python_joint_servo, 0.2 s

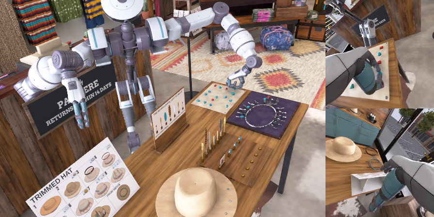R joints 96 59 -46 110 -115 94 -140, 720 -325 388, 0 0 -100, 100 0 0, 119, tips 21 -14 152, 30 130 154, 6 130 155. L joints 87 107 -98 101 121 -82 -138, 249 671 14, 0 0 -100, 50 87 0, 0, tips 24 -43 133, 27 -72 135, 9 -54 86. Torso joints 479. Base. Camera 1797 -196 1067, -81 17 -56, 27 96 -10
right.servo_j([1.674, 1.023, -0.797, 1.925, -2.012, 1.638, -2.440])
right.gripper.move(0.119)
right.move_thumb(0.021, -0.014, 0.152)
right.move_index(0.030, 0.130, 0.154)
right.move_middle(0.006, 0.130, 0.155)
left.servo_j([1.523, 1.863, -1.716, 1.757, 2.107, -1.424, -2.405])
left.gripper.move(0.000)
left.move_thumb(0.024, -0.043, 0.133)
left.move_index(0.027, -0.072, 0.135)
left.move_middle(0.009, -0.054, 0.086)
torso.move(0.479)
base.move(0.000, 0.000, 0.000)

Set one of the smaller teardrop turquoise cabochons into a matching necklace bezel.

right.servo_j([1.674, 1.022, -0.798, 1.924, -2.012, 1.638, -2.440])
left.servo_j([1.537, 1.869, -1.669, 1.725, 2.166, -1.445, -2.315])
left.move_thumb(0.024, -0.046, 0.132)
left.move_index(0.027, -0.069, 0.134)
left.move_middle(0.009, -0.054, 0.085)
